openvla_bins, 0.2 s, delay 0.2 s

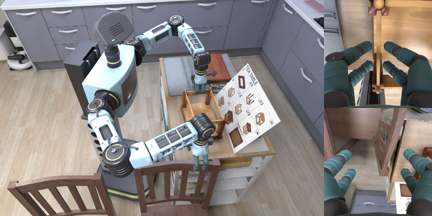R 144 207 954, 1 66 75, -18 -74 65, 79, tips 19 -48 131, 19 47 131, -19 48 131, -19 -48 132. L 207 -100 1313, 2 67 75, 17 73 -66, 17, tips 18 17 131, 19 -17 131, -19 -16 131, -19 16 131. Base. Camera 1076, 0 -66 -75

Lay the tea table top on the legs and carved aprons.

145 108 137 129 97 82 182 128 128 128 128 128 128 128 128 128 128 128 128 143 116 118 123 135 132 125 128 145 128 128 111 128 128 111 128 128 145 128 128 128 128
